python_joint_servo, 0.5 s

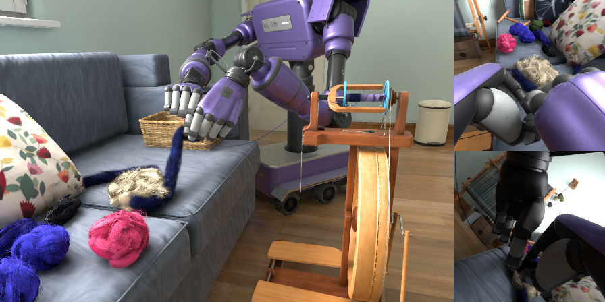R joints 88 -18 -95 44 -144 7 -146, 903 488 613, 39 46 -80, 30 76 58, 0, tips 24 64 217, 29 101 219, 12 78 111, -17 73 99, -38 73 89. L joints 36 24 3 107 17 -88 65, 888 511 589, 32 -44 -84, -63 -76 15, 0, tips 29 -66 196, 32 -92 199, 11 -79 110, -18 -75 98, -39 -73 89. Torso joints 180. Camera 1267 1570 885, -41 -86 -29, -90 44 -4
right.servo_j([1.529, -0.313, -1.655, 0.773, -2.516, 0.123, -2.555])
right.gripper.move(0.000)
right.move_thumb(0.024, 0.064, 0.217)
right.move_index(0.029, 0.101, 0.219)
right.move_middle(0.012, 0.078, 0.111)
right.move_ring(-0.017, 0.073, 0.099)
right.move_little(-0.038, 0.073, 0.089)
left.servo_j([0.625, 0.411, 0.057, 1.868, 0.298, -1.536, 1.135])
left.gripper.move(0.000)
left.move_thumb(0.029, -0.066, 0.196)
left.move_index(0.032, -0.092, 0.199)
left.move_middle(0.011, -0.079, 0.110)
left.move_ring(-0.018, -0.075, 0.098)
left.move_little(-0.039, -0.073, 0.089)
torso.move(0.180)

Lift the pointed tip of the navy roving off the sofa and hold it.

right.servo_j([1.531, -0.312, -1.658, 0.775, -2.514, 0.123, -2.554])
right.move_thumb(0.028, 0.078, 0.213)
right.move_index(0.030, 0.087, 0.214)
right.move_middle(0.011, 0.079, 0.110)
right.move_ring(-0.018, 0.075, 0.098)
right.move_little(-0.038, 0.072, 0.089)
left.servo_j([0.624, 0.412, 0.059, 1.869, 0.300, -1.535, 1.134])
left.gripper.move(0.015)
left.move_thumb(0.029, -0.049, 0.195)
left.move_index(0.030, -0.111, 0.198)
left.move_middle(0.011, -0.076, 0.117)
left.move_ring(-0.017, -0.070, 0.104)
left.move_little(-0.038, -0.070, 0.095)
